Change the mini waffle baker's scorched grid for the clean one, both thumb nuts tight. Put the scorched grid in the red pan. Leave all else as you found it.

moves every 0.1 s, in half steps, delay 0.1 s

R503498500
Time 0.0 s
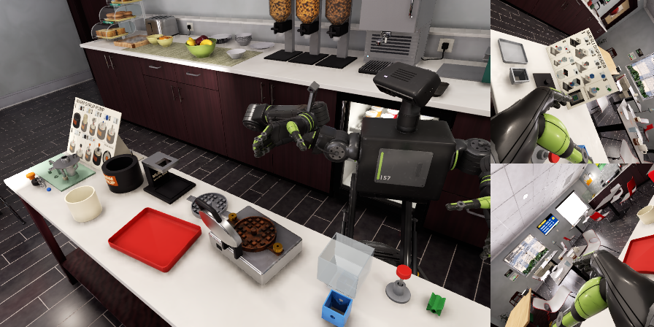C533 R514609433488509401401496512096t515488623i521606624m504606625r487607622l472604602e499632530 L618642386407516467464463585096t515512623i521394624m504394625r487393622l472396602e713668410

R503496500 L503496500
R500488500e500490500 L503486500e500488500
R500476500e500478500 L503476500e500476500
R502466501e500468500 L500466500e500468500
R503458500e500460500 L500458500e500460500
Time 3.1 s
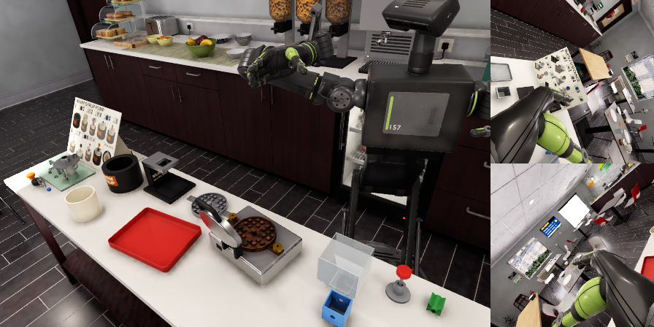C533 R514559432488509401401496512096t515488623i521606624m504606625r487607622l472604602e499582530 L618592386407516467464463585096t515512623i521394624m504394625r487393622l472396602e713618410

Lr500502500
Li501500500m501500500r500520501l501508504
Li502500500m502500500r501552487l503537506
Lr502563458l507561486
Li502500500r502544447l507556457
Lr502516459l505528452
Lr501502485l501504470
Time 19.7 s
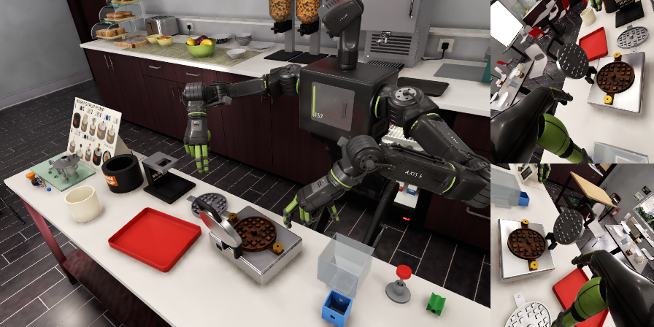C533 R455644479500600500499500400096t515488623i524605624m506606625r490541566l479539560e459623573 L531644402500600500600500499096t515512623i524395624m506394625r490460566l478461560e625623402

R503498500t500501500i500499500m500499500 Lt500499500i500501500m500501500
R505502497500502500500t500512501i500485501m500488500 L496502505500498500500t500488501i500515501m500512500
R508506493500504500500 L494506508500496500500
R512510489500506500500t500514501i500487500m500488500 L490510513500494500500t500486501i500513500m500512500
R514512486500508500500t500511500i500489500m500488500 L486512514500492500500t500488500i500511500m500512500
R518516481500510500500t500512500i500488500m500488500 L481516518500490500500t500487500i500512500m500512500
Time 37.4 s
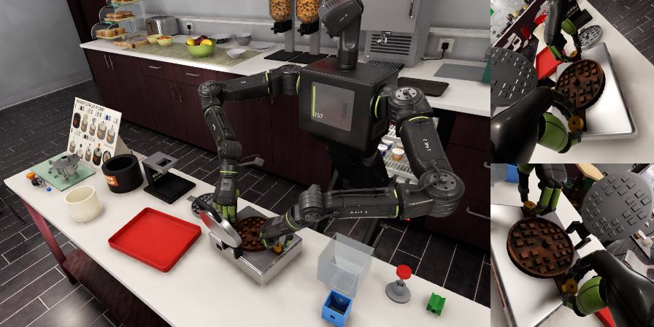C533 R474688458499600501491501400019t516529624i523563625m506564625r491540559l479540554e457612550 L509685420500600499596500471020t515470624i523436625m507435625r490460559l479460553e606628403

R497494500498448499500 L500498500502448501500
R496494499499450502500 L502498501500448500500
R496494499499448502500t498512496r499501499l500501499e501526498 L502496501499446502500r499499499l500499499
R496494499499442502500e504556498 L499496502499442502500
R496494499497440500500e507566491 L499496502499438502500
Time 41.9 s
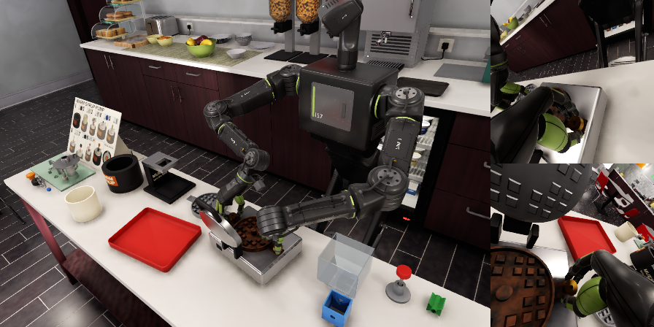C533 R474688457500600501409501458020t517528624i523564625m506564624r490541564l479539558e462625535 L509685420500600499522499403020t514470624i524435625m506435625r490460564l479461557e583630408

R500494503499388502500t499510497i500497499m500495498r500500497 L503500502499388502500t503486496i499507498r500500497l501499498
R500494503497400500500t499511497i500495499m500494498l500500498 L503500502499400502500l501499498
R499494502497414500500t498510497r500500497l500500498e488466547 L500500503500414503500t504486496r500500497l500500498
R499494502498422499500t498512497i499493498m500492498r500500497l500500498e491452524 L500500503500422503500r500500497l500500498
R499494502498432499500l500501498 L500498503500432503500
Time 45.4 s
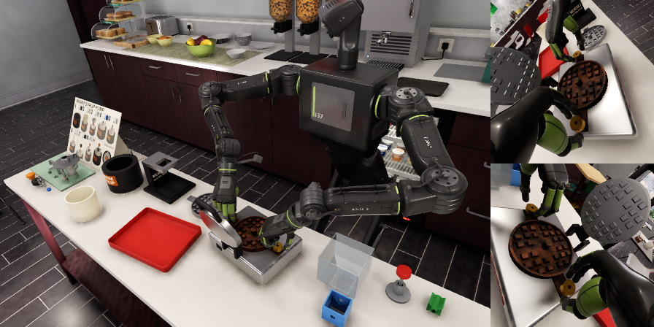C533 R474686458500600501476501403031t515523625i524570625m506570625r490540564l479540558e457615552 L509683419500600500590500457032t514477624i523430626m506430625r490460566l478460559e605626402

R500500500500590500500r500500502 L500498503500590500500e434536522
R503502500500604500500l500500501 L503500502501604498500
R503506500501612498500e527534409 L502502501501612498500
R500510500503614500500t500506500i500496500m500496500 L500504500501614498500t501496501i500505500m500506500
R500506503503600500500m500495500 L500504503501600498500i500506500e394478546
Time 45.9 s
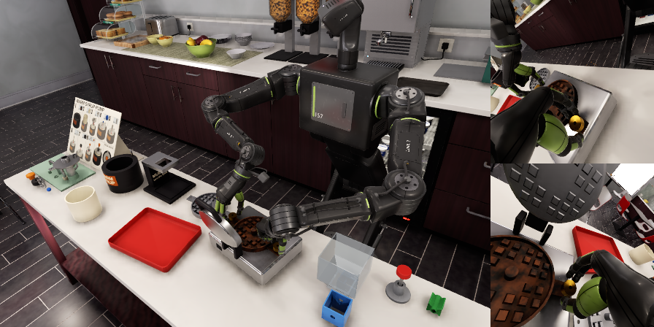C533 R474687457501600500408500462031t515523625i524570625m506570625r490540566l479539560e461624537 L509684419499600500519500402032t514477624i523430626m506429626r490460566l478461560e586631408

R505502504503576500500t500506500i500496500 L500498503498576499500t501496501i500506500m500506500
R503498502502530501500t500500499i500496500m500496500 L502494501498530499500t500497500i500501500m500501500
R503498502502480501500t501505499i500499500m500499500 L504498501498480499500t500495499i500503499m500502499
R502498501502434501500t501510497i499498499m500497498r500500498l500500498e474474546 L506500499497434500500t501490497i499506498m500504498r500500497l501499498
R502498501500400500500t501516495i499496498m500495497r500500497l501500497 L504500501497400500500t502485495i499509497m499508496
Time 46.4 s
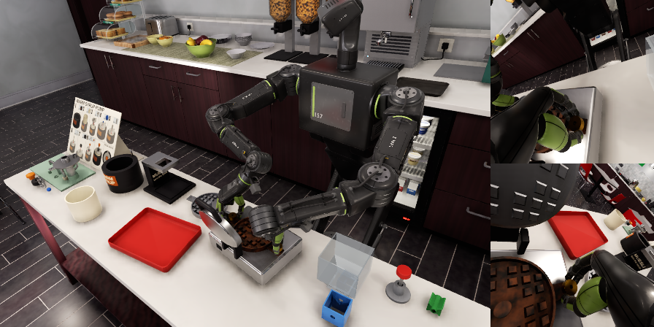C533 R474687457500600500402500480021t516528624i524565625m506565625r490540566l479539560e464627530 L509685420500600500499500400021t514471624i524435626m506435625r490460565l479461559e577629411

R500496503499388502500t500516495i499495498m500494497e465464589 L504500501497388500500r500500497l501499497e608510458
R500494503499388502500t499515496r500500497l501501497 L504500501499388502500t503485496i499509498m500509497r500500497l501500497
R499494502499398502500r500500497 L502498501500398503500m500508498r500500497
R497494500497412500500t498513496m500493498l500500498e489468550 L502498501500412503500r500500497l500500498
R497494500498420499500i499494499r500500497l500500498e491454531 L502498501499420502500t504485496r500500497l500500498
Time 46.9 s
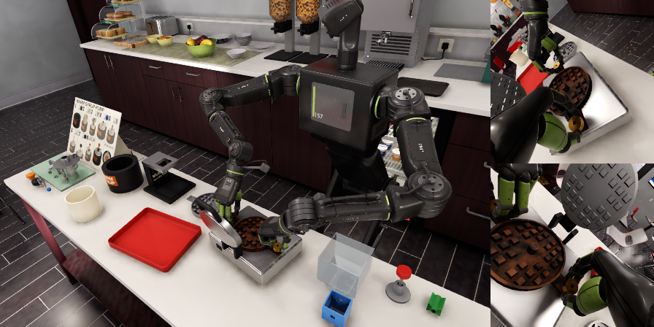C533 R474688458499600501462501408019t516530624i523565624m506565625r490540561l479540555e458618549 L509684420500600500582500443019t514470624i524436626m506437625r490460561l479460555e602629403

R497492500497430500500l500500498 L502498501499430502500
R498492499497442500500 L502498501500440503500r500499497l500499498e523510500
R498492499497446500500r500501498l500501498 L502498504500446503500e517534508
R497492498497448500500 L502498504499446502500e510544513
R494492498497448500500 L500498503499444502500t502486496m500506498r499499499l500499498
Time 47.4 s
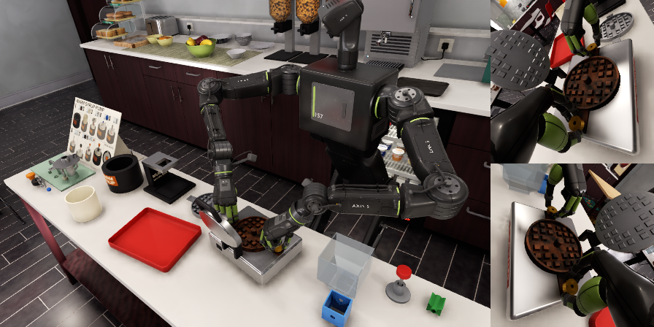C533 R474688458499600501518501402019t516530624i523564625m506565625r491541558l479541552e457611550 L509684420499600500600501498019t515470624i524436626m506437625r490459557l479459553e608634404

R494492498499442502500t498514496i500495498r499501498l500501499e504544495 L500498503500442500500
R497494498499440502500e508568493 L500498503500440500500t502487496r499499499
R497494498498438499500e512562479 L500498503498438499500r500498499
R497494498498426499500t497513496i499495499r500502499 L498496503498426499500i498508498m500505498
R497494498498410499500 L498496503499410502500
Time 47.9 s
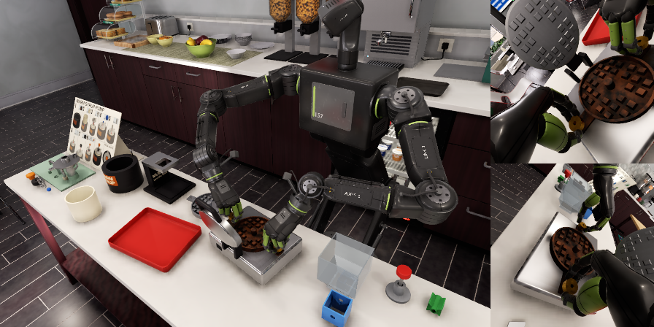C533 R474688458499600501565502424019t516531624i524565625m506565625r490541556l478542551e458622548 L509685420500600500587500549019t514471624i524436626m506437625r490458556l478459551e605639406

R498496499498396499500 L499496504499396502500
R501496498497386500500 L498496503499388502500t504487497i499506498
R501496498499394502500e544490387 L498494503498394499500e406526550
R504496498500414500500 L498494506498414499500e420496533
R504496498500442500500 L496494505498444499500t505486496e443460504
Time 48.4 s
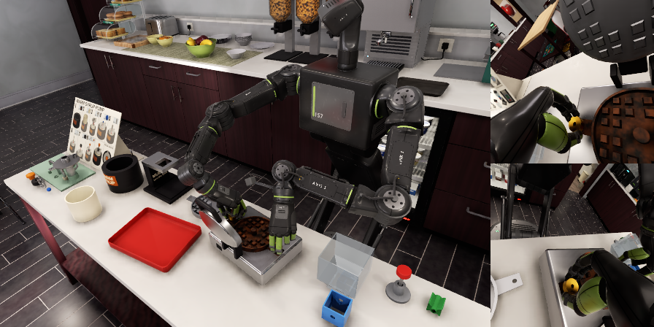C533 R473687458499600500599501510019t515531624i524564625m506566625r490543556l478542551e466625524 L509685420499600500510500600020t514471624i524436626m506437625r490457556l478459551e585649417

R504496498500472500500 L498494503498474499500
Lt505485496i499508498m500507497
Li499509497
hold
R503496500500508500500t499507498i500497499m500495498 L499494502502508501500t502492498i499505499m500504499
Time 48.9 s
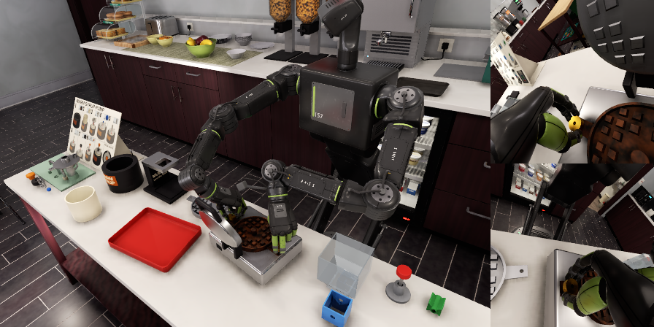C533 R473687458500600501596500529019t515530624i524564625m506565625r490543556l478542551e470624516 L509685420500600499491501600019t514471624i524436625m507437625r490457556l478459551e577644417

R503496500500522500500t500501500i500499500m500499500 L499494502502522501500t500499500i499500500m500501500e512486484
R502494501498546499500t500498500i500502500m500502500 L497492500500548500500t500502500i500498500m500498500
R500488500498582499500t500496500i500504500m500504500e461502581 L497488500501584498500t500504500i500496500m500496500
R499486502500608500500i500504500m500504500e455496608 L502488501501610498500t500505500i500494500m500493500r500501502l500501501
R500488503500616500500t500497500e462494613 L504494501501618498500t500505500r500502504l500501503
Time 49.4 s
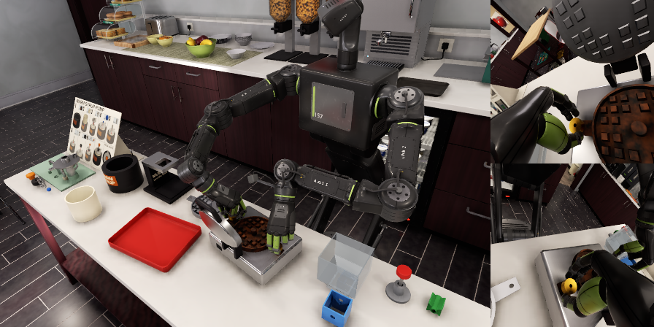C533 R473686458499600501596501471027t515527624i524569625m507569625r490543556l478542551e462624533 L509683420500600500548500588028t514475624i524432626m506432626r490457556l478459551e590637409

R502494501498610499500m500501500e473488598 L506498499501610498500t501502500m500497500r500503505l501502504
R503496500498592499500t500498500 L506498499503592500500r500501506l501501505
R502496501498578499500r500499502l500499501e488470547 L503498500503578500500l500501503e544468484
R502498501498570499500l500499502 L501502498503572500500i500501500r500500504l500500502
R502498501498564499500r500497504l500499503 L501500498503566500500l500500502
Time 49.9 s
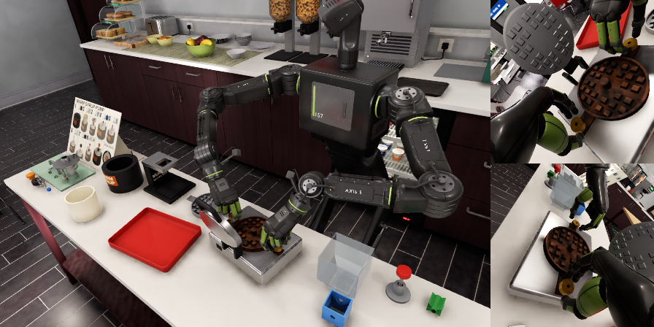C533 R473686458499600501540501409030t515525624i524569625m507570625r490542557l478541552e457618551 L509683420500600499598500520033t515477624i523429626m506429626r490459564l478461556e606628403

R504498501498558499500t500499500i500501500r500499505e496470505 L503500500502558501500r500500502
R506496502500556500500r500499504l501499506 L503498500502556501500
R506498502501558498500 L503498500501558498500r500500501l500500502
R503498502501564498500r500500502 L502498501501564498500
R502500501500570500500r500500502 L500498503502570501500
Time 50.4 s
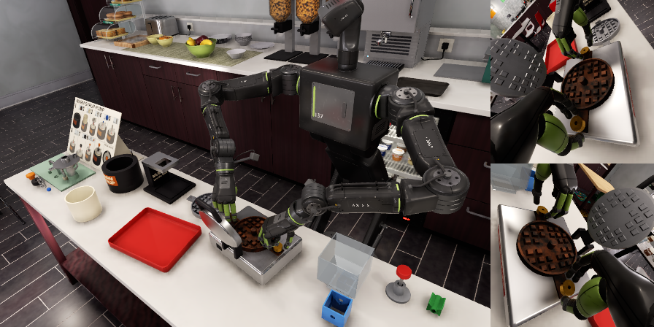C533 R474686458500600501485501401031t514524624i524570625m507570625r490541563l479539559e457615552 L509683420501600500593499464032t515477624i523430626m506429626r490460566l478461559e605626402

R500500500500576500500r500500502 L499496502502574501500l501500500
R501500498500590500500r500500502 L502498501501588498500e435532520
R503500500500604500500r500500502 L502498501501604498500
R502504501501612498500e525530410 L502504501501612498500
R500510503503614500500t501502500i500497500m500496500 L500506503500614500500t500496500i500505500m500505500
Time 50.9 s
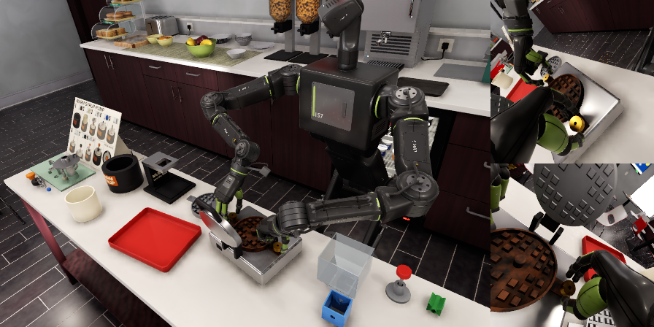C533 R474686457501600500413500450031t514524624i524570625m507570625r490540566l479539559e461624538 L509684419500600500531500405032t515477624i523430626m506429626r490460566l479461559e586630408

R502508501503600500500t501504500i500496500m500495500 L500504503500602500500t500495500i500506500m500506500e393480545
R503504502503580500500i500496500m500495500 L502498501498580499500t500495500i500507500m500506500
R502498504503534500500i500496500m500495500 L503494500498534499500t500496500i500502499m500504499
R503498502502484501500t500499500i499500500m500499500 L504498501498484499500t500499500i500504499m500502499
R503496500500438503500t500505499i499498499m500497498r500500499e476474540 L506500499496438499500t500494498i499506498m500504498r500500499l500500499
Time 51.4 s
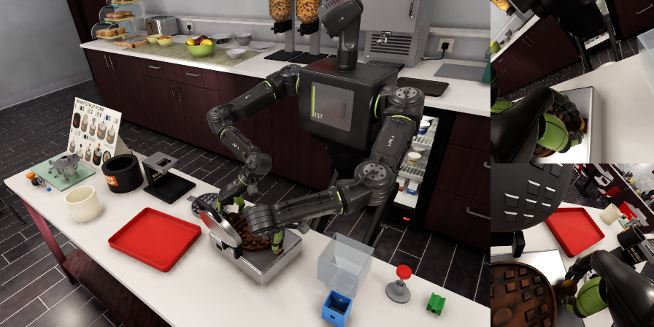C533 R473687457500600500400500497023t515526624i524565625m507564626r490540566l479539559e466629527 L509684420499600501482500402022t515472625i524434626m506435626r490460566l479461559e572628414

R503496500500402500500t500507498i499498499r500500497l500500497 L504500498497402500500t501488497i499509498m500506498r500500497l500500497
R503496502500388500500t500509498i500497499m499496498l501500497 L503500500499388502500t502485495m499507497e608510458
R502496504499388502500t500509498i500497500r500500497e471464587 L503500500499386502500i499508498r500500497
R500496503497398500500t499510497i500496499m499494498r500500497l501501498 L503498500499396502500t503486496i499509498m499508497r500500497l501499498
R499494502497412500500t499511497i499495499m500493498l500500498 L502498501500410503500l501499498
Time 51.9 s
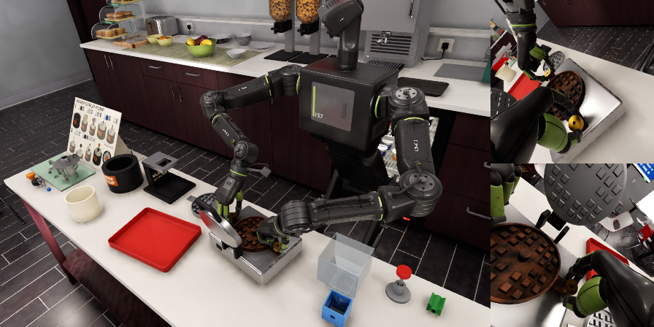C533 R474687458499600501439501421020t517529624i524565625m506565625r490540562l479540556e459622543 L509684420500600499565499424019t514470623i524435626m506436625r490460563l479461556e594630405

R499496502498420499500r500500497l500500498e491456531 L502498501500420503500r500500497l501499498
R499494502498428499500t499512497i499493498m500492497r500500497l500500498 L502498501500428503500i498509497r500500497l500500498
R497494500497440500500l500501498 L502498501499438502500e524512502
R497494500497446500500r500501497l500501498 L503498502499444502500m500506498r500499497l500500498e517532508
R497494500499446502500t498512497l500501498 L500498503499446502500t502487496m500505498l500499498e510542513
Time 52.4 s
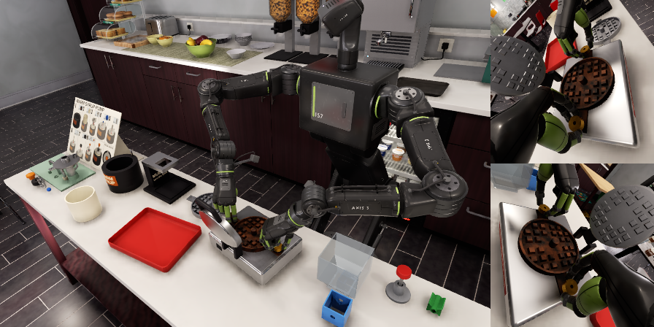C533 R474688458500600501508501400019t517529624i524564625m506564625r490541558l479541553e457611550 L509684420500600500599500487019t515471624i524436625m506437625r490460558l479460553e608631403

R496494499499446502500e502520491 L500498503499444502500
R496494499499444502500r499501499l500501499e504552498 L500496503500440500500t503486496m500506498r499499499
R494494501498440499500e507560491 L499496502500440500500t503487497i498508498l500499499
R496494499498438499500 L499496502499440502500t503486496i498509498r499499499
R496496499499426502500r500502499 L500496503497426500500r500498499
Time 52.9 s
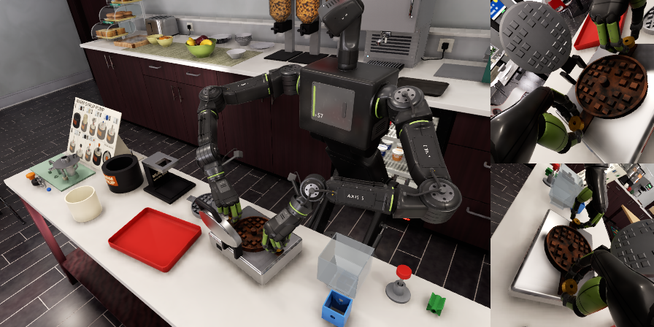C533 R474688458500600501560501420019t517529624i524564625m506564625r490542556l478542551e458621548 L509685420499600500591501542019t515471624i524436626m506438625r490458556l478458551e605639406

R496496499499408502500 L500496503498408499500
R497496500500396500500 L498496503500396500500
R498498499500388500500e538502385 L498494503499388502500
R500498500498394499500 L498494503497394500500e406524548
R500498500500414500500 L496494505498416499500e421496532
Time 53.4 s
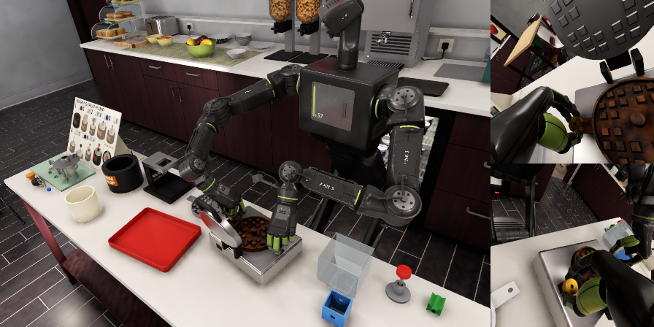C533 R473687458500600500600500503019t516530624i524564625m506564625r490543556l478542551e466624523 L509685420499600500518500598019t514471624i524437626m506438625r490457556l478458551e585648416

R503498500500450500500t498506498i499496499m500495499 L498494503498450499500t502491498i499505499m500503499e448458502
R503496500500494500500t500501500i500499500m500499500 L500494503498494499500t501499500i500501500m500501500
R500494500500538500500t500498500i500502500m500502500 L499492502500540500500t501502500i500498500m500498500e525470472
R500490500500582500500t500496500i500504500m500504500 L499488502501584498500t501504500i500496500m500496500e562466455
R500486500500610500500i500504500 L502488501502608497500t501506499i500493499m500493499r500501502l500501501e585462450
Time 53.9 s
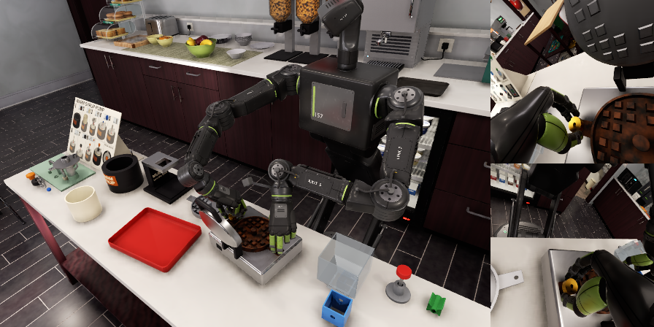C533 R473687458499600500600501493024t516528624i524567625m506567625r490543556l478542551e465623526 L509684420499600499529501596024t515474624i524435626m505434626r490457556l478458551e586640411

R500488503501618498500 L504494501502616497500t500505500r500502504l500502504e593462457
R502492501500610497500 L503498500501608498500t500502501i500497500m501496500r500504505l501503504
R503496500497592498500e482476570 L504500498502592501500t500500501r500502506l501502505
R503496500497578498500m500501500 L504498498502580501500i500501500m501500500r500500504l500500503e545464482
R502496501498572499500t500499500i500499500r500499501l500499501 L504500498503572500500t500499500r500499503l500500503
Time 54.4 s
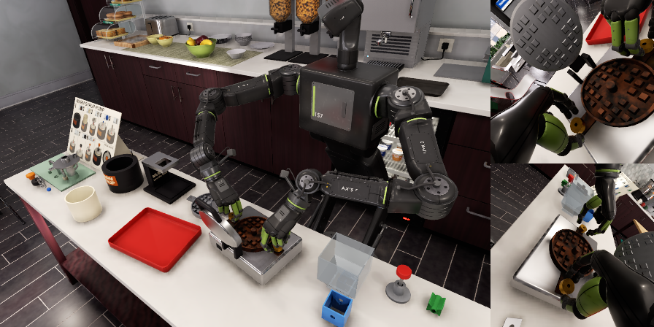C533 R473686458499600501558501419028t516525624i524569625m506569625r490543556l478542551e458620546 L509683420500600499592500540033t515478625i524429626m506429625r490460562l479461556e603632404

R503498502498566499500i499500500r500498504l501498503 L503500500503564500500r500500502l500500503
R506496502498560499500t499498500i500501500l500499503 L503498500503560500500r500500502l501500502
R506498502501558498500m500501500r500498506l501499505e499500507 L503498500503558500500r500500502
R504498501501560498500r500500504 L500498500502560501500l500500501
R502500501500566500500r500500503l500500503 L500500500500566500500l500500501
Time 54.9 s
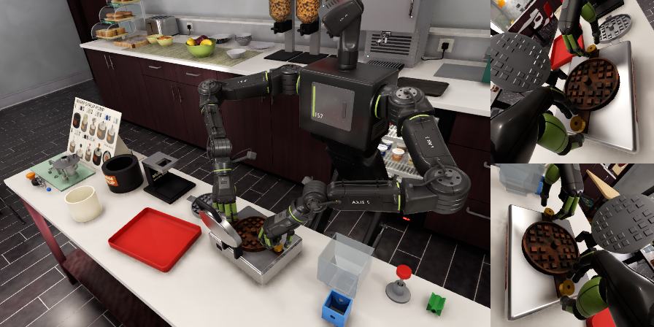C533 R474686458500600501496501400031t515524624i524570625m506570625r490541562l479540556e457615552 L509683420500600500597500475032t515477625i524430625m507429625r490459565l479461559e606625402

R502498501500570500500r500500502l500500502 L500498500500570500500
R503498500500576500500r500500502l500500502 L500498503501576498500e457522512
R501500498500590500500r500500502 L502498501501590498500e434534522
R500500500500604500500r500500502 L502498501501604498500
R500506500501612498500l500499501 L502504501501612498500
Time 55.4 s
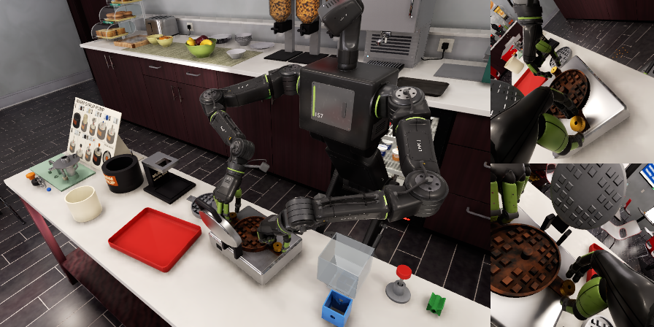C533 R474686458500600500432500427032t515523624i524570625m506571625r490541565l478540559e458621547 L509683419500600500558500418032t515477625i524430625m507429625r490459566l479461560e597630404

R502510501503614500500t500503501i500496501m500495500r500499501e536538403 L500506503500614500500t500494500i500505500m500504500e382486542
R503508502503600500500e537530415 L500502503501600498500
R503502502503576500500t500504500i500495500m500495500 L502496501498576499500t500494500i500505500m500504501
R503500502503528500500t500505500i500495500m500496500l501500500 L503496502498530499500t500496500i500501500m500504501
R503498502502480501500t500504499i499496499m500499499 L503498500498480499500t500498499i500502499m499500500
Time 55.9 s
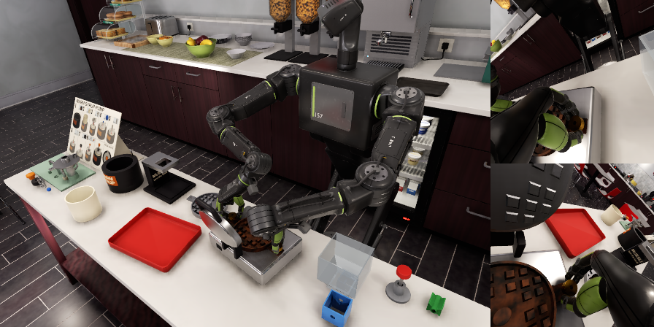C533 R473687457500600500400500504024t515526625i524566626m506565625r490540566l478539560e467630526 L508684420499600501475500403023t515472625i524434626m507433625r490459566l479461560e571628414

R502496501500434503500t500508498i499495498m500497498r500500498l501500499 L503500500497434500500t501493498i499505499m500502499r500500498l500500498e559508468
R502496501499400502500t500513496i499494497m500494497r500500497l500500497e463466575 L504500501497400500500t502489496i499507498m500503497r500500497l501500497
R502496504500388500500t500516496i499493498m500494498l501500497 L504500501497388500500t502488497i499507498m500504498
R502494504500388500500r500500497 L503500502499388502500t503487496i499508498m500505498r500500497l501499497
R500494503497398500500t499514496m500494498r500500497l501501497e482466570 L503498502500398503500t504487496r500500497e587496477
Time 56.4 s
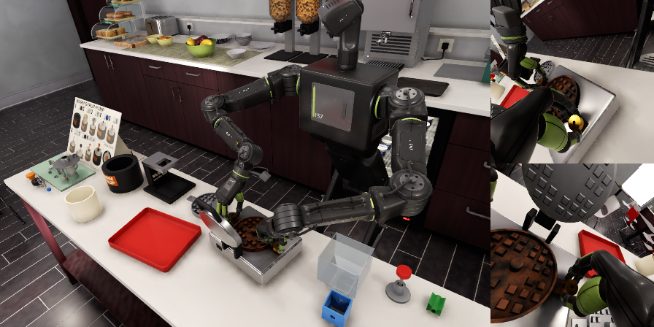C533 R474687457500600502433501426019t517530624i524563625m506564625r490540563l479539557e459623544 L509684419500600499559499419019t514469624i524435625m506435624r490459563l479461557e594630405

R499494502497412500500i499492498m500493498 L503498502500412503500l500500498
R499494502497420500500r500500497e491456531 L502498501499420502500r500500497l500500498
R499494502497428500500r500500497l500500498 L500498503499428502500
R497494500497438500500 L502498504500438503500m499505498r500499497l500499498e522514502
R497494500497444500500r500501498l500500498 L499498504500444503500e515540510
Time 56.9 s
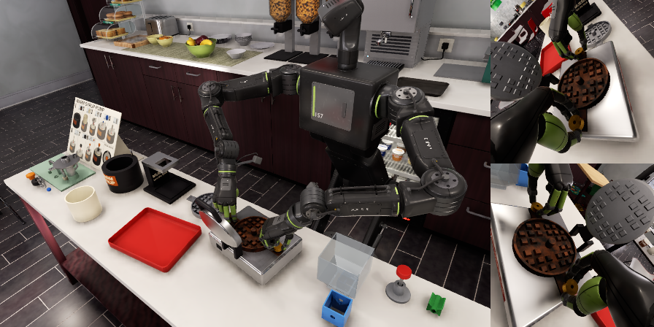C533 R474688458500600501499501400019t516529624i524563625m506564625r490540559l479540553e457613551 L509684420500600500598500479019t514469624i524435625m506435624r490459559l479460553e607629403

R496492499499446502500 L499496504499444502500r500499498l500499498e507546513
R496492499499444502500 L500496503497444500500
R496494499497442500500i499493498r499501499l500501499e505546491 L498496503498442499500
R496494499498440499500e509564489 L498496503500440500500m500503499r499499499l500499499
R496494499498440499500e513564477 L498496503499438502500
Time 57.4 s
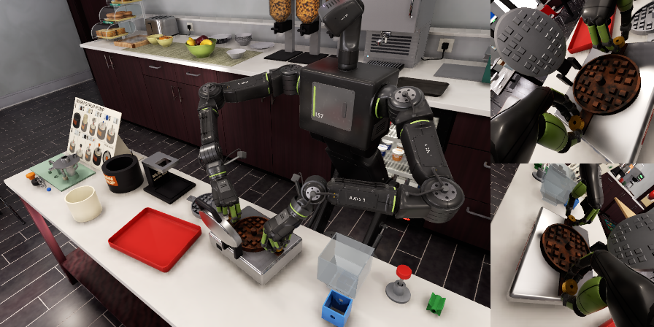C533 R474688458499600501546501411019t517529624i524563625m506564625r490541557l479540552e457616550 L509684420500600500596500527019t514470624i524435625m506436624r490458557l478459552e607636405

R496494499499424502500t498513496r500501499l500501499e518554455 L498496503499424502500
R496496499499404502500 L498496503499404502500
R497496500500390500500 L498494503498390499500
R497498500500384500500 L496494502498386499500
R500498500498398499500e542484393 L495494503497398500500
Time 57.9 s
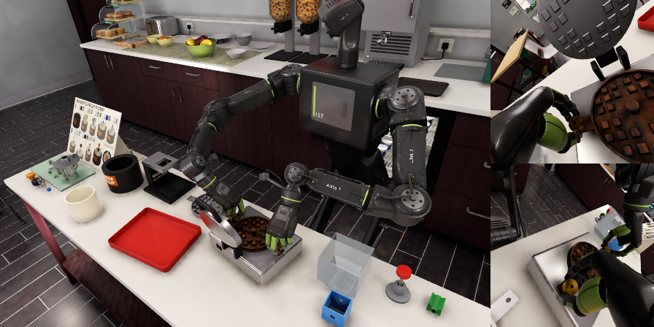C533 R474687458499600501597501477019t516530624i524563625m506565625r490542556l478542551e463628534 L510685420500600501542499591019t514470624i524436625m506436624r490458556l478458551e593645411

R500496500498420499500 L496494505497420500500t505485496i498507498r500499499e423486526
R501496498499448502500 L498494503498450499500e448454497
R503496500500478503500 L499492502498478499500
hold
hold
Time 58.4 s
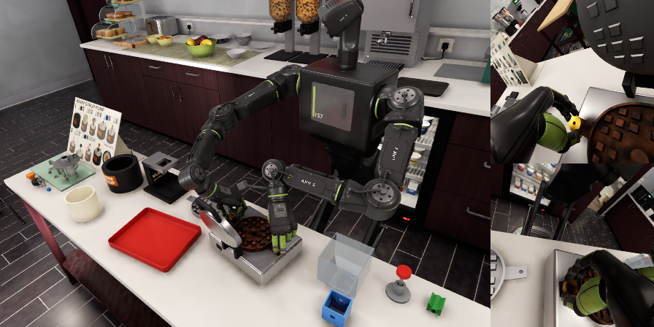C533 R473687458500600501596500529019t516530624i524563625m506565625r490542556l478542551e470625516 L509685420500600499491501600019t513470624i523435625m506436624r490457556l478458551e577643417

R500496500500514500500t499509498i499495499m500495498r500501500 L500494500501516498500t504490497i499506498m500502499
R500496500500534500500t500503500i500499500m500498500r500501500 L500494500501536498500t501497500i500502500m500501500
R500490500500570500500t500498500i500501500m500501500r500499500e466502565 L498490499501570498500t499501500i500499500m500499500e551472461
R498486499498602499500t501497500i500503500m500503500r500499500e453498601 L498486499503602500500t499503500i500497500m500496500e581460450
R497486500497616500500t500495499i500506499m500504499 L503490500501616498500t499503499i500495500m500495500e594460452
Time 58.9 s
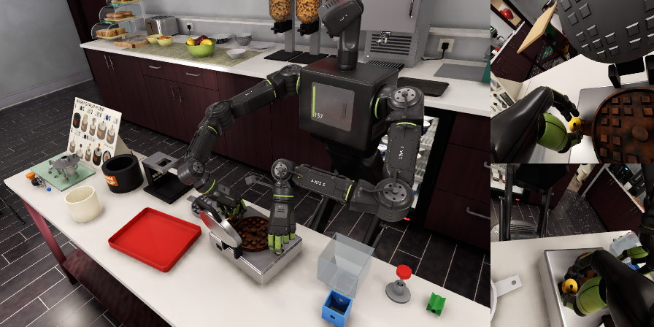C533 R473686458499600501600501490022t515529624i525565626m507567626r490542556l478542551e466625524 L509684420500600500530500595023t514473624i523435626m506435625r490457556l478458551e583641413

R499490502498616499500t500495500i499506499m500504499r500499502l500499501 L506496499501614498500m500497500e591462463
R502494501498600499500i498504499m500503500r500499506l500498505 L506498499501598498500m500499500
R504496501498582499500i499502500m500501500l500498504e485476557 L503498500502584501500t500502500r500502502l500501502e552468483
R504498501498574499500i500499500l501499506 L503500500503576500500t501502501m500499501r500501503l500501503
R502498501498568499500r500500502 L504500498501570498500r500502507l501502506e522468489
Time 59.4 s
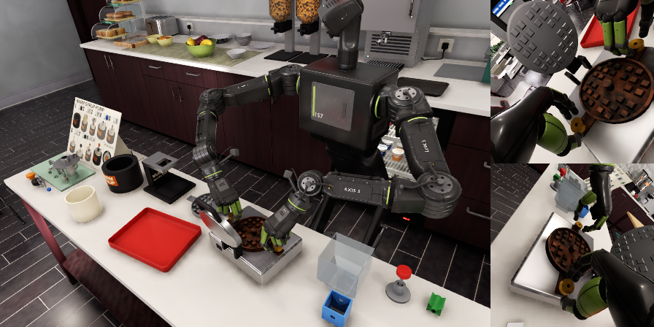C533 R473686458499600501551502414033t515523624i524572625m507571625r490541561l478540555e458621548 L509683420500600499595500532030t513475624i523430626m506431624r490458557l478458552e604631403

R503496502498562499500r500500502l501500504e494466513 L503500500503564500500m501499501l500501503
R506496502498560499500r500500502l500500502 L503500500503560500500t501500500r500501503l501502504
R506498502500560497500r500500502 L503498500502560501500r500500502l501501503
R503500502501564498500r500500502l500500501 L500496500502564501500r500500502l501501503
R502498501500570500500 L499496502500570500500
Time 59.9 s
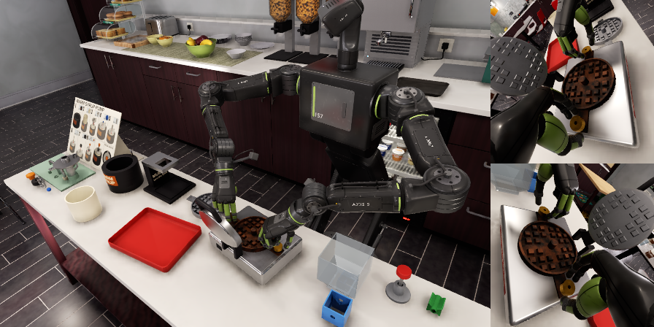C533 R474686458500600501493501400032t515523624i524570625m507571625r490541564l479539559e457615553 L509683420500600500596500473032t515477624i523430626m507430625r490460563l479461558e606625402

R501498498500574500500 L500498503500574500500r500500502l500500501
R501500498500584500500e509526453 L502498501501584498500r500500502e444538519
R503500500500600500500 L502498501501600498500
R502502501503612500500 L503504502501612498500
R502510501503616500500m500499500e534536402 L500506503501616498500t500499500i500502500m500502500
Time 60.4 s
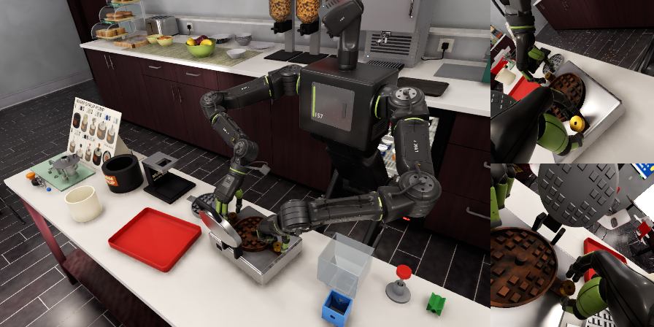C533 R474686457500600500416500446032t515523624i524570625m507571625r490541566l479539560e461625539 L509683419500600500535500406032t515477624i523430626m507430625r490460566l479461559e587631407

R502510501503604500500t500504500i500496500m500495500e538530410 L500504503501604498500t500495500i500506500m500505500e387478546
R503504502503586500500e536526429 L502498501498586499500m500505500
Rt500504500m500495500 L502496501498544499500t500496500i500506500m500505500
R503498502502494501500t500504500i500496500m500496500 L504498501498494499500i500503499m500501499
R502496501502446501500t500501500 L506500499497446500500t500496499i500505499m500502499r500500499
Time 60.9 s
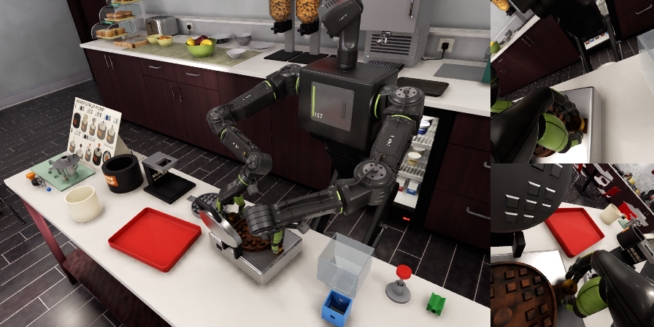C533 R474687457500600500400500499023t515527624i524566625m507565625r490541566l479539560e466630526 L508684420499600501481500402023t515472624i524434626m507435626r490460566l479461559e571627414

R502496501500408500500t500502499i499500500m500499499 L503500500497408500500t501490498i499507498m499505498r500500497l500500498
R502496501499390502500t500509497i499499499m499497498r500500498l500500498e463466588 L503500500497390500500t502485495i499509497m499508497l501500497e605512458
R503496502499386502500t500515496i499496498m499495497r500500497 L503500500499386502500t503486496r500500497
R502496501497394500500i499494498m500494498l501500497e479466575 L503498500500394503500t503486496i499510498m500508498r500500497l501499497
R502494501497408500500i499493498r500500497 L502498501500408503500
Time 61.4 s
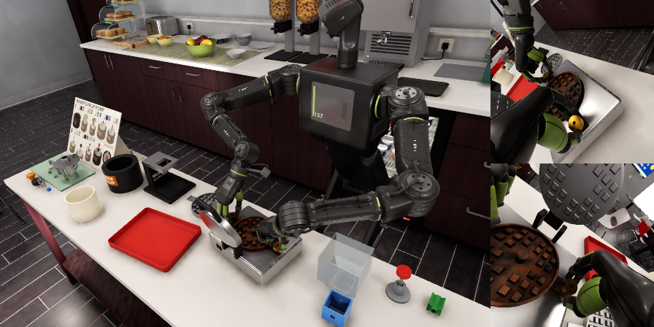C533 R474687458499600501443501418020t516530623i524566625m506564624r490541563l479539558e458622547 L509684420500600499568499427019t514470624i524436625m506437625r490460562l479461556e597630404

R502494501498418499500m500493498r500500497l501501497e491458534 L502498501499416502500i498509498m500507498r500500497l500499498e554482487
R500494500498426499500i499492498 L503498502499426502500t502485496r500500497l500500498
R500494500497436500500r500500497l500500498 L503498502500436503500e527504498
R500494500497444500500l500500498 L502498501500442503500t502487497m500505498r500499497l500499498e518528507
R498494499497446500500r500501497l500500498 L502498501499444502500t502489497i499507498m500504498l500499498
